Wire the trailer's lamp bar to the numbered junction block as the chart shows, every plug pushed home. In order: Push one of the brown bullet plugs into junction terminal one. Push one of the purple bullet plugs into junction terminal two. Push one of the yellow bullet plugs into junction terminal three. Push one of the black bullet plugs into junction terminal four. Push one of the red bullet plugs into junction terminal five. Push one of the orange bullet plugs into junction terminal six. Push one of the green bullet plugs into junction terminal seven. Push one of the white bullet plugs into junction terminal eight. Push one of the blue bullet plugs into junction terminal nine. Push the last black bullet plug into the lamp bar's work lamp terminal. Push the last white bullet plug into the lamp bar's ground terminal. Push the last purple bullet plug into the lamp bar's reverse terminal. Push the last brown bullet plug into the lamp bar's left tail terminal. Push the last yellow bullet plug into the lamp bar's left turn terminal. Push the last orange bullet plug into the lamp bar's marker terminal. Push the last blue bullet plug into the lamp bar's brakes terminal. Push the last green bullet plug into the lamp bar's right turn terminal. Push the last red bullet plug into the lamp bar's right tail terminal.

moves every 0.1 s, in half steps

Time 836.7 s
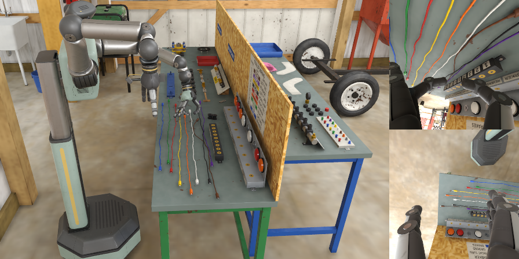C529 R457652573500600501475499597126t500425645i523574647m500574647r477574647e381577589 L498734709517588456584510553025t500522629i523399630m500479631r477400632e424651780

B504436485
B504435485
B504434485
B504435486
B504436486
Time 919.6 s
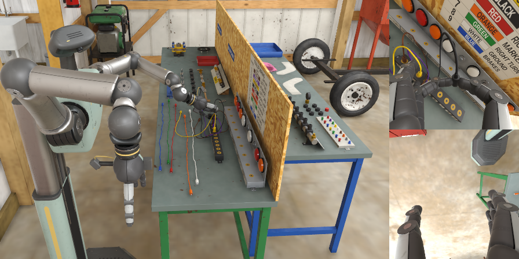C529 R458652432500600501494499600126t500425645i523574647m500574647r477574647e388578462 L529710680579553529555458428007t500515629i523423645m500490631r477423645e415649713

L507528556532486505500t500486491m500522484
L506540542533490509500
L503554528534492513500t500488493i500501501m500519487
L501562514532494515500
L501566506532498513500t500487492i500500501m500520486r500499500
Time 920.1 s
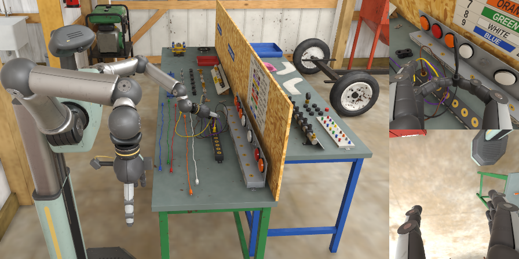C529 R458652432500600501494499600126t500425645i523574647m500574647r477574647e388578462 L530723689571549550563487423007t500515629i523423646m500490631r477423646e426653707

L499574502533500509500t500488493m500519487
L496574501526502506500i500499499
L496564501513502503500
L498544500504502499500r500500499
Lr500499499
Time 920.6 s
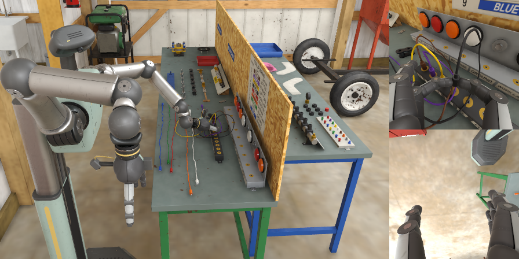C529 R458652432500600501494499600126t500425645i523574647m500574647r477574647e388578462 L530740689571543556562502421007t500515629i523423645m500490631r477423645e435657700

L498502500r500500499
L496498501500500500500
hold
L498498500
hold
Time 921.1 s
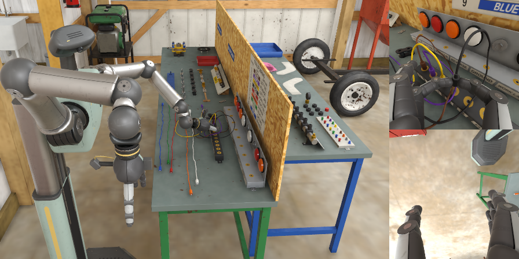C529 R458652432500600501494499600126t500425645i523574647m500574647r477574647e388578462 L530740690571542556562502421007t500515629i523422645m500490631r477423645e436657700

hold
hold
hold
hold
hold
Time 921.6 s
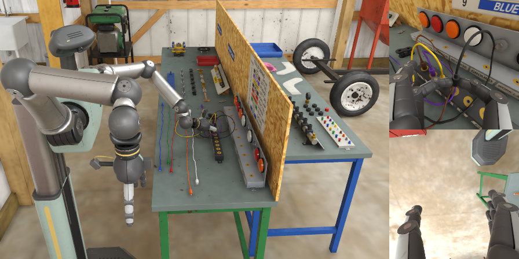C529 R458652432500600501494499600126t500425645i523574647m500574647r477574647e388578462 L530740689571543556562502421007t500515629i523422645m500490631r477423645e436657700

hold
hold
hold
hold
L504514493
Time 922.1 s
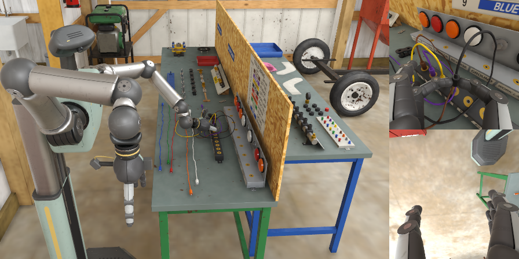C529 R458652432500600501494499600126t500425645i523574647m500574647r477574647e388578462 L530740689571542557562502421007t500515629i523422645m500490631r477423645e436657700

L509530486
L505532488
L501524496
L498514500
L495506503
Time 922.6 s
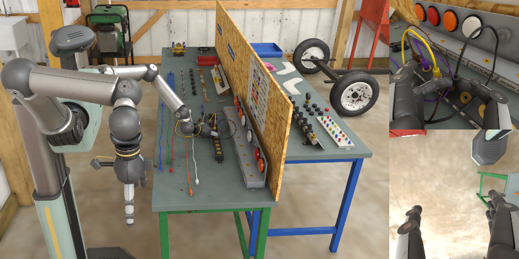C529 R458652432500600501494499600126t500425645i523574647m500574647r477574647e388578462 L532747687571542556562502421007t500515629i523422645m500490631r477423645e439660696

L492502508
L489498513
L485498516
L484500518
L484500520
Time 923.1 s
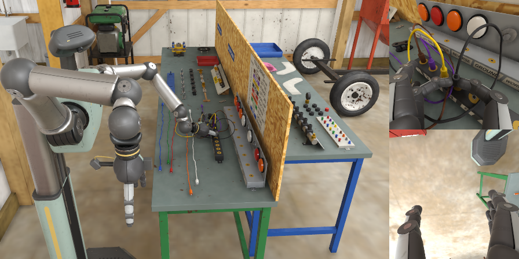C529 R458652432500600501494499600126t500425645i523574647m500574647r477574647e388578462 L529747691571542556561502421007t500515629i523422645m500490631r477423645e438659697

L484498518
L490498511t500486491m500522483
L497496505t500488493m500519487r500500501
L501488498
L506478490
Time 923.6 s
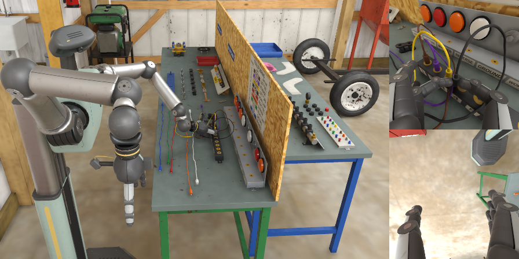C529 R458652432500600501494499600126t500425645i523574647m500574647r477574647e388578462 L528746692571543556561502421007t500515629i523422645m500490631r477422645e436657699

L509474488
L511472485
L507478488
L504486493
hold
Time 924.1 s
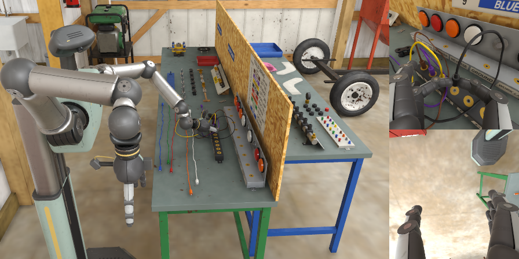C529 R458652432500600501494499600126t500425645i523574647m500574647r477574647e388578462 L530740689571543556562502421007t500515629i523422645m500490631r477423646e436657699

hold
hold
L498512499
L498526499498500500500
L498528500
L499524502
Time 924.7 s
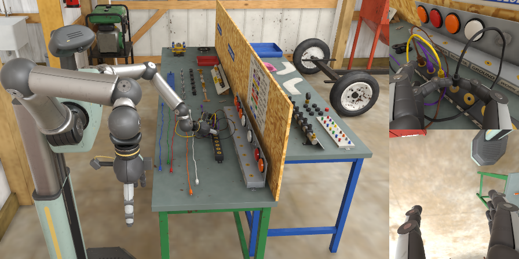C529 R458652432500600501494499600126t500425645i523574647m500574647r477574647e388578462 L530745689571543556562502421007t500515629i523422645m500490631r477423646e438659698

L498520500
L496514501
L496510501
L496510501t500487492m500521484
L498508500t500485490m500524481r500500499
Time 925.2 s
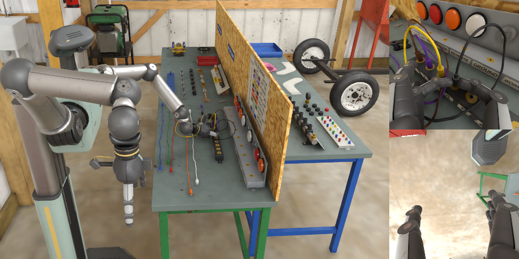C529 R458652432500600501494499600126t500425645i523574647m500574647r477574647e388578462 L530748689571543556562502421007t500515629i523422645m500490631r477423646e439660696

L498510500t500482489m500527478
Lt500480486m500529474
Lt500478484m500531470r500499500
Lt500477482m500534467
hold
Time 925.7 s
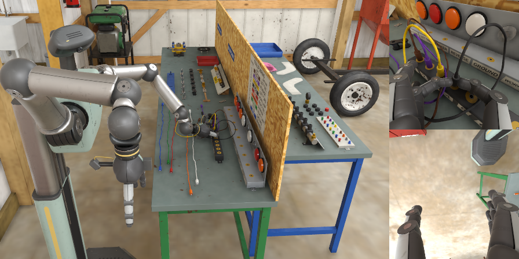C529 R458652432500600501494499600126t500425645i523574647m500574647r477574647e388578462 L530749689571543556562501421007t500515629i523422645m500490631r477422645e439660696

hold
L496508501
L496510501
L496512501
L496512501
hold
